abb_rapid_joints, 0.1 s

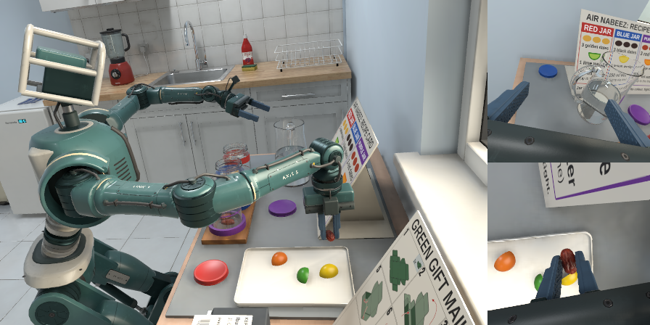R joints 91 40 -87 53 89 -94 -62, 597 -365 78, 1 0 -100, 97 -26 0, 20. L joints 109 65 -108 96 -62 20 -22, 619 253 216, 74 -56 -36, -60 -80 0, 110. Torso joints 262. Base. Camera 265 -1125 637, 17 90 -39, 96 -24 -12
T_ROB_R: MoveAbsJ [91.5,40.2,-86.8,53.3,88.5,-93.7,-61.9], vmax, fine, tool0;
T_ROB_R: g_MoveTo 20.0;
T_ROB_L: MoveAbsJ [108.6,64.7,-108.3,95.8,-61.9,20.2,-21.8], vmax, fine, tool0;
T_ROB_L: g_MoveTo 109.7;
Set_torso [262.4];
Set_base [0.0,0.0,0.0];

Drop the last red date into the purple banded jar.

T_ROB_R: MoveAbsJ [94.7,44.8,-86.7,67.9,90.6,-97.0,-41.2], vmax, fine, tool0;
T_ROB_R: g_MoveTo 17.6;
T_ROB_L: MoveAbsJ [108.8,64.7,-108.3,95.7,-61.9,20.4,-21.7], vmax, fine, tool0;
Set_torso [261.3];
Set_base [-0.2,0.0,0.0];
